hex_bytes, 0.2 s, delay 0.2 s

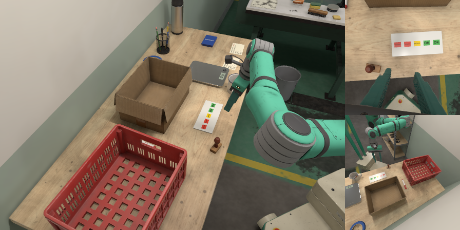R 233 776 800, -19 98 11, 55 2 83, 49. Camera 953, 0 72 69, 100 0 0

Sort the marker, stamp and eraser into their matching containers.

75960E8B97FC86F78090F
